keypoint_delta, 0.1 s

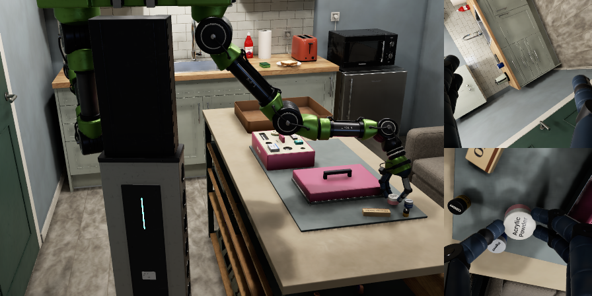R 592 779 1437, 0 100 0, -55 0 84, 30, tips 0 -23 145, 12 23 147, -12 24 146. L -579 520 1964, 14 45 88, -47 81 -34, 126, tips 0 75 145, 12 -74 147, -12 -74 147. Base. Camera 827, -1 38 93, 100 2 0

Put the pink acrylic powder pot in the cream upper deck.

R477455525493500514507500487t500507498i500493498m500493498 L499500500501501500501500500 B500500500
